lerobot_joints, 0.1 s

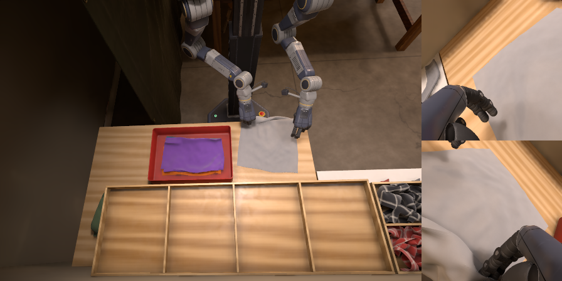R joints -23 -16 -26 95 -28 -57 43, 276 5 25, -10 -3 -99, 96 24 -11, 0, tips 13 37 124, 23 48 125, 6 50 127, -10 43 56, -22 42 51. L joints 15 -22 1 104 21 -50 -35, 350 223 54, 0 0 -100, -98 18 0, 59, tips 15 -10 125, 24 -84 126, 6 -84 126, -10 -41 66, -21 -39 59. Torso joints 713. Base. Camera 884 -131 1134, -41 -5 -91, 1 100 -6
{"right_j1.pos": -23.4, "right_j2.pos": -15.6, "right_j3.pos": -25.8, "right_j4.pos": 95.3, "right_j5.pos": -27.6, "right_j6.pos": -57.2, "right_j7.pos": 43.0, "right_grip.pos": 0, "right_thumb_x.pos": 13.0, "right_thumb_y.pos": 37.2, "right_thumb_z.pos": 124.2, "right_index_x.pos": 23.0, "right_index_y.pos": 47.8, "right_index_z.pos": 124.8, "right_middle_x.pos": 6.3, "right_middle_y.pos": 50.1, "right_middle_z.pos": 126.6, "right_ring_x.pos": -9.7, "right_ring_y.pos": 43.3, "right_ring_z.pos": 55.7, "right_little_x.pos": -21.8, "right_little_y.pos": 41.8, "right_little_z.pos": 50.9, "left_j1.pos": 15.4, "left_j2.pos": -22.4, "left_j3.pos": 0.7, "left_j4.pos": 104.4, "left_j5.pos": 20.7, "left_j6.pos": -49.6, "left_j7.pos": -35.0, "left_grip.pos": 62, "left_thumb_x.pos": 15.1, "left_thumb_y.pos": -9.6, "left_thumb_z.pos": 124.6, "left_index_x.pos": 23.8, "left_index_y.pos": -84.0, "left_index_z.pos": 125.5, "left_middle_x.pos": 6.2, "left_middle_y.pos": -84.1, "left_middle_z.pos": 125.6, "left_ring_x.pos": -10.2, "left_ring_y.pos": -40.6, "left_ring_z.pos": 65.7, "left_little_x.pos": -21.1, "left_little_y.pos": -39.2, "left_little_z.pos": 59.5, "t1.pos": 713.0, "forward.pos": 0.0, "left.pos": 0.0, "turn_left.pos": 0.0}

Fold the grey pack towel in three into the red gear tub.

{"right_j1.pos": -23.4, "right_j2.pos": -15.5, "right_j3.pos": -25.8, "right_j4.pos": 95.2, "right_j5.pos": -27.5, "right_j6.pos": -57.1, "right_j7.pos": 43.0, "right_grip.pos": 0, "right_thumb_x.pos": 20.9, "right_thumb_y.pos": 80.9, "right_thumb_z.pos": 98.4, "right_index_x.pos": 17.5, "right_index_y.pos": 28.7, "right_index_z.pos": 114.1, "right_middle_x.pos": 3.5, "right_middle_y.pos": 27.0, "right_middle_z.pos": 111.1, "right_ring_x.pos": -9.8, "right_ring_y.pos": 42.8, "right_ring_z.pos": 55.7, "right_little_x.pos": -21.4, "right_little_y.pos": 41.6, "right_little_z.pos": 51.1, "left_j1.pos": 16.0, "left_j2.pos": -18.8, "left_j3.pos": -2.4, "left_j4.pos": 100.8, "left_j5.pos": 17.1, "left_j6.pos": -47.3, "left_j7.pos": -29.9, "left_grip.pos": 62, "left_thumb_x.pos": 15.2, "left_thumb_y.pos": -10.1, "left_thumb_z.pos": 124.6, "left_index_x.pos": 23.7, "left_index_y.pos": -83.6, "left_index_z.pos": 125.5, "left_middle_x.pos": 6.1, "left_middle_y.pos": -83.5, "left_middle_z.pos": 125.6, "left_ring_x.pos": -10.2, "left_ring_y.pos": -40.7, "left_ring_z.pos": 65.1, "left_little_x.pos": -20.8, "left_little_y.pos": -39.2, "left_little_z.pos": 59.5, "t1.pos": 713.0, "forward.pos": 0.0, "left.pos": 0.0, "turn_left.pos": 0.0}
